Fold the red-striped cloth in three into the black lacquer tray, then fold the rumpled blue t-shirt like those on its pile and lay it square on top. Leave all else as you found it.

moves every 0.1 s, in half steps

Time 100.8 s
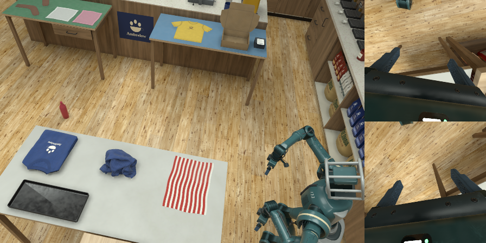C547 R678905527500600500443500418110e737856571 L642907430501600500442500418110e667857360

hold
hold
B501498501
B502496503
B502494504
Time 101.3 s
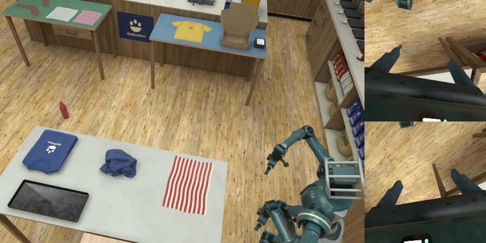C547 R677905527500600500444500417110e737856572 L643907431501600500443500418110e667857360

B502493505
B503491507
B505490508
B506488509
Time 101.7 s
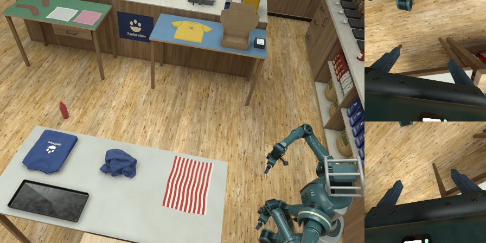C547 R677905529500600500445500416110e735856576 L644907432501600500444500417110e670857362

B506486510
B506484511
B507483513
B507481514
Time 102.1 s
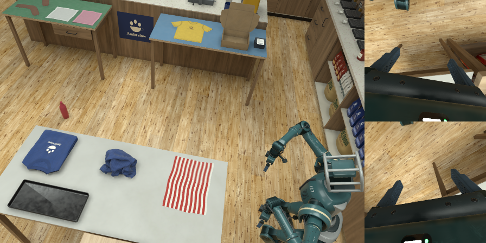C547 R676905535500600500449500414110e733856582 L647907436501600500448500415110e675857367

B508479515
B509478516
B510477517
B510476518
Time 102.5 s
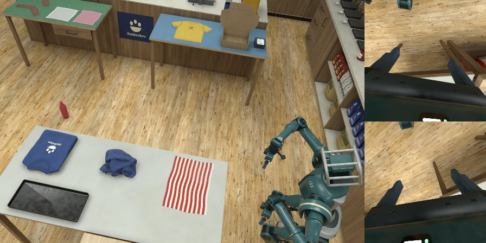C547 R674905541500600500453501412110e729856591 L650907441501600500452500412110e681857373

B511474520
B512472520
B512471521
B512470522
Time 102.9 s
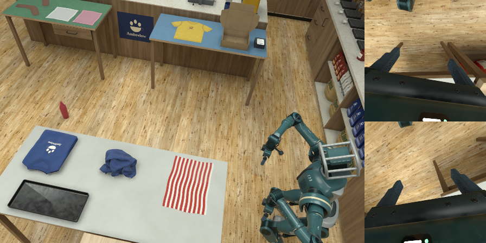C547 R672905548500600500458500409110e723856602 L653907447501600500457500410110e689857381

B513469523
B514468524
B514467525
B514466525
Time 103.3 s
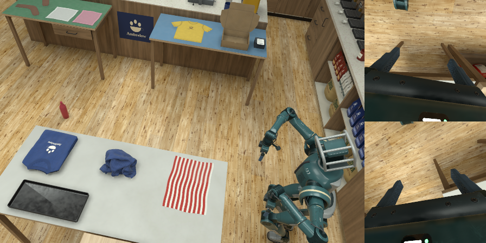C547 R669905556500600500465501406110e716856614 L657907455501600500464500407110e698857392

B515465525
B516463527
B516463527
B516463528
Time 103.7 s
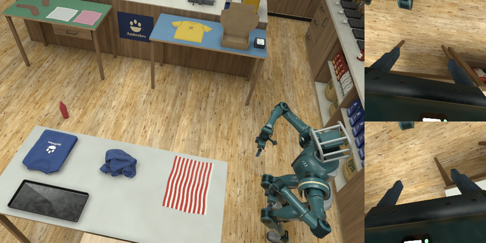C547 R664905566500600500472500404110e706856627 L661907464501600500471500404110e707857404

B516462528
B516462528
B516461529
B517460530
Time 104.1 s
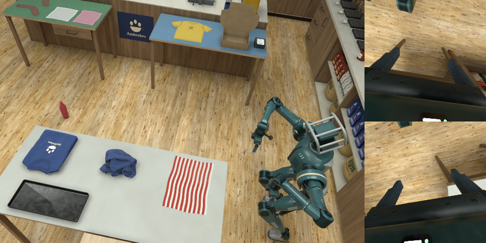C547 R658905577500600500482501402110e695856641 L665907475501600500481500402110e715857418

B517460530
B517460529
B517460529
B517460529
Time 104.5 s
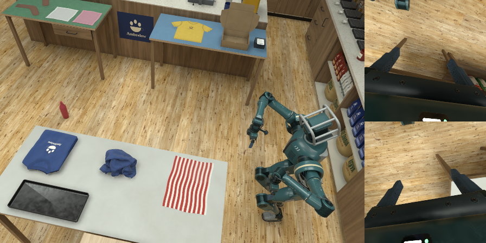C547 R651905587500600500491500400110e682856653 L667907486501600500490500401110e722857434

B517460530
B517460530
B517460530
B517460529
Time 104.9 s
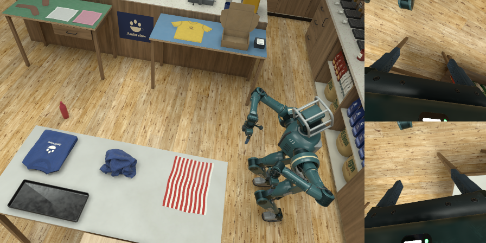C547 R644905594500600500499500400110e668856665 L668907495501600500498500400110e728857450

B517460529
B517460529
B517461529
B517462529
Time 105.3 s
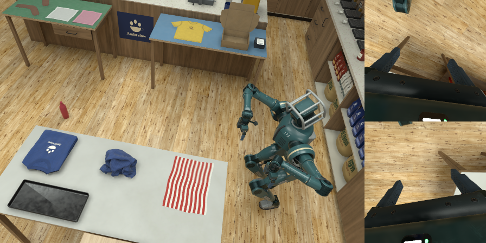C547 R636905603500600500508500400110e654856675 L668907506501600500507500400110e732857466

B516462528
B515463527
B515464527
B515465526
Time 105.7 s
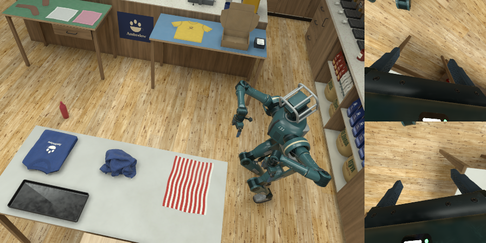C547 R626905610500600501517500401110e639856683 L668907517501600500516500401110e735857481

B515465526
B514466525
B514467524
B514468523
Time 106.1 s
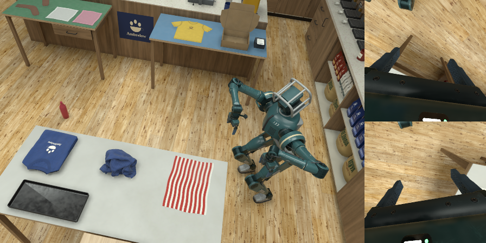C547 R618905616500600500524500403110e625856689 L667907526501600500523500403110e736857496

B513470522
B512471522
B511472521
B511473520
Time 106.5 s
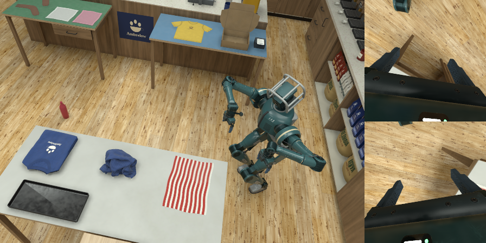C547 R611905619500600501530500405110e613856694 L665907532501600500529500404110e736857508

B511474519
B510476518
B509477517
B509479515
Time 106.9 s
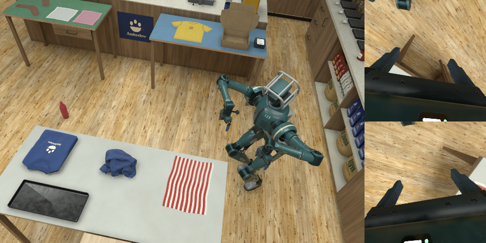C547 R605905623500600500535500406110e602856697 L664907539501600500534500406110e736857518

B508480514
B507482513
B507484512
B506486511
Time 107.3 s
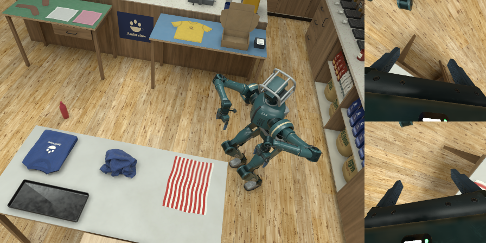C547 R600905625500600500539500408110e594856699 L662907544501600500538500407110e735857526

B505487510
B505488508
B504490507
B503492506
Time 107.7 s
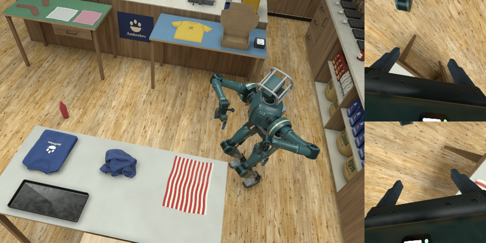C547 R597905626500600500541500409110e589856700 L661907547501600500540500409110e734857531

B502494505
B502496503
B501497502
hold
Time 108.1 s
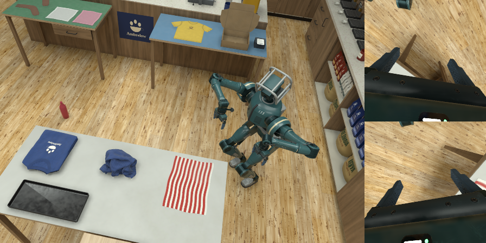C547 R595905627500600501542500409110e587856701 L661907548501600500541500409110e734857533

B501498502
B503496505
B504493509
B505490512
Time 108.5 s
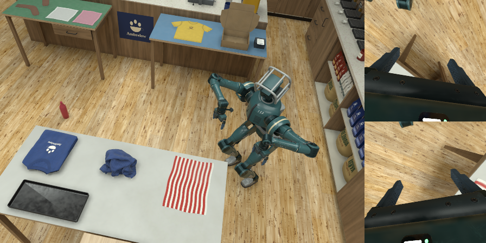C547 R594905626500600501544500410110e585856700 L661907549501600500543500410110e734857535

B507487515
B509484518
B510482522
B511479525
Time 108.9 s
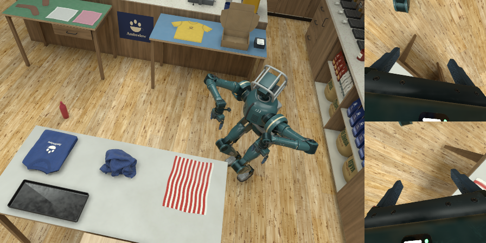C547 R590905625500600501549501413110e576856699 L661907552500600501548500413110e735857541

B513477528
B514475530
B515473533
B516471535
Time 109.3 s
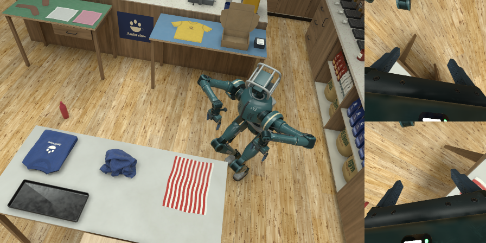C547 R583905623500600501557501418110e563856695 L660907556500600501557500418110e735857553

B518469538
B519467540
B519466541
B519465542
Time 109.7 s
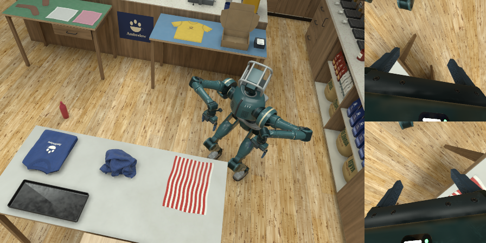C547 R574905619500600500567501426110e546856688 L659907562500600501566500425110e734857568

B520464543
B522463545
B522462546
B522462546
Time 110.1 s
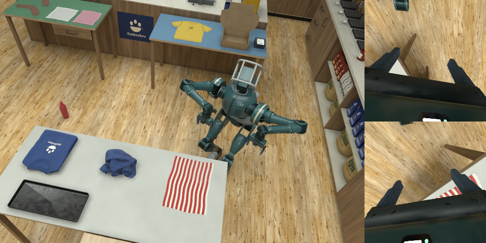C547 R564905613500600501577500436110e528856678 L657907569500600501576500435110e730857584

B522462547
B522461547
B522461547
B522462547
